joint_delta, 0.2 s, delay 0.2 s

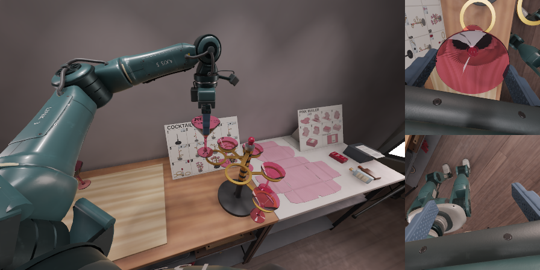R joints 145 72 -97 139 -43 106 -107, 216 -250 472, 0 0 -100, 0 -100 0, 110. L joints 110 41 -90 91 -74 103 -13, 478 199 438, 0 0 -100, -90 -43 0, 98. Torso joints 495. Base. Head 25 34. Camera 109 37 661, 75 35 -56, 43 -90 0

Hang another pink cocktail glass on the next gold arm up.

R501500500500501500500500 L487432501455493480511498 B500500500
